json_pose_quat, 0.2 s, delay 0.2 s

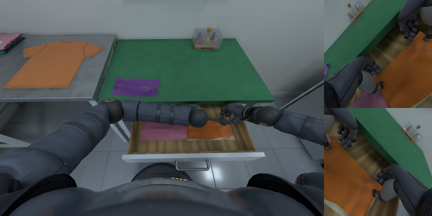R 421 -340 687, -2 -1 -100, 97 23 -2, 27, tips 15 26 124, 21 68 125, 4 68 125, -12 69 122, -28 70 109. L 418 -163 687, -2 0 -100, -98 20 2, 27, tips 15 -26 124, 21 -68 125, 4 -68 125, -12 -68 122, -28 -71 109. Base. Head 0 57. Camera 120 0 1263, 54 0 -84, 0 -100 0
{"right": {"position": [0.421, -0.340, 0.687], "rotation": [0.006, -0.620, -0.785, 0.009], "gripper": 0.027, "thumb": [0.015, 0.026, 0.124], "index": [0.021, 0.068, 0.125], "middle": [0.004, 0.068, 0.125], "ring": [-0.012, 0.069, 0.122], "little": [-0.028, 0.070, 0.109]}, "left": {"position": [0.418, -0.163, 0.687], "rotation": [0.008, 0.631, -0.776, -0.007], "gripper": 0.027, "thumb": [0.015, -0.026, 0.124], "index": [0.021, -0.068, 0.125], "middle": [0.004, -0.068, 0.125], "ring": [-0.012, -0.068, 0.122], "little": [-0.028, -0.071, 0.109]}, "base": [0.000, 0.000, 0.000], "head": [-0.002, 1.002]}

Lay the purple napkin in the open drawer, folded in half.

{"right": {"position": [0.416, -0.339, 0.702], "thumb": [0.015, 0.025, 0.124], "little": [-0.027, 0.071, 0.110]}, "left": {"position": [0.413, -0.163, 0.702], "gripper": 0.028, "thumb": [0.015, -0.025, 0.124], "middle": [0.004, -0.069, 0.125], "little": [-0.027, -0.071, 0.109]}}
